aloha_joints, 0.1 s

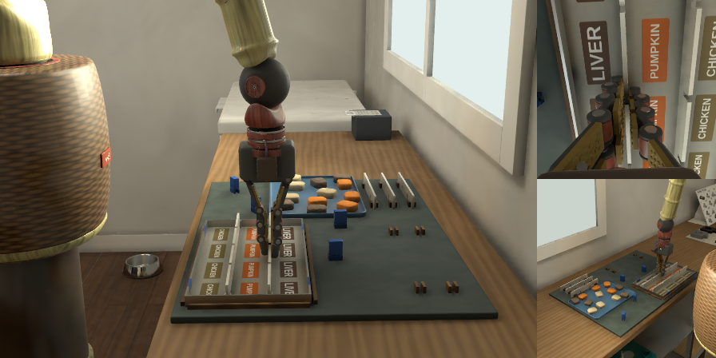R joints 19 36 44 83 1 16 68, 525 -169 46, 1 0 -100, -100 -4 -1, 3. Torso joints 423. Camera 583 -1283 487, -5 96 -28, 100 5 -2
[0.334, 0.635, 0.771, 1.452, 0.018, 0.272, 1.182, 0.02, 0.423]

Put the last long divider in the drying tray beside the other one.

[0.333, 0.642, 0.771, 1.447, 0.018, 0.269, 1.183, 0.13, 0.423]
